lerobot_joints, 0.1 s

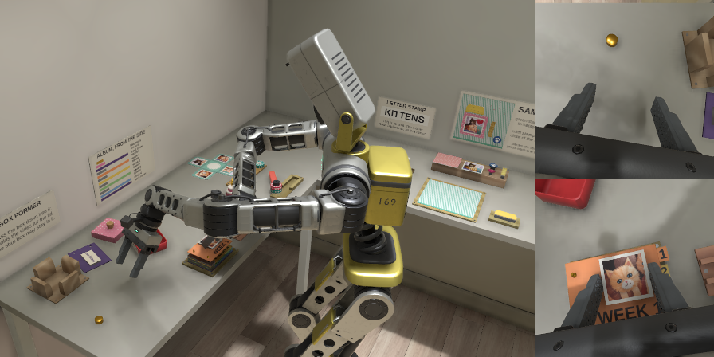R joints 80 3 -102 99 -131 98 122, 432 17 65, 52 -23 -82, -40 -92 1, 54. L joints 93 21 -111 67 -114 78 103, 622 222 102, 36 43 -83, 76 -65 0, 66. Torso joints 395. Base. Camera 142 1226 1007, 9 -86 -50, -99 -11 3
{"right_j1.pos": 80.5, "right_j2.pos": 2.8, "right_j3.pos": -102.2, "right_j4.pos": 98.6, "right_j5.pos": -130.6, "right_j6.pos": 98.0, "right_j7.pos": 122.1, "right_grip.pos": 49, "left_j1.pos": 93.0, "left_j2.pos": 20.8, "left_j3.pos": -111.1, "left_j4.pos": 67.1, "left_j5.pos": -114.3, "left_j6.pos": 78.2, "left_j7.pos": 103.0, "left_grip.pos": 60, "t1.pos": 394.7, "forward.pos": 0.0, "left.pos": 0.0, "turn_left.pos": 0.0}

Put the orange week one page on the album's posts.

{"right_j1.pos": 79.7, "right_j2.pos": 2.6, "right_j3.pos": -102.9, "right_j4.pos": 98.0, "right_j5.pos": -131.4, "right_j6.pos": 97.3, "right_j7.pos": 122.3, "right_grip.pos": 47, "left_j1.pos": 93.0, "left_j2.pos": 20.8, "left_j3.pos": -111.1, "left_j4.pos": 67.2, "left_j5.pos": -114.3, "left_j6.pos": 78.2, "left_j7.pos": 103.0, "left_grip.pos": 60, "t1.pos": 394.7, "forward.pos": 0.0, "left.pos": 0.0, "turn_left.pos": 0.0}
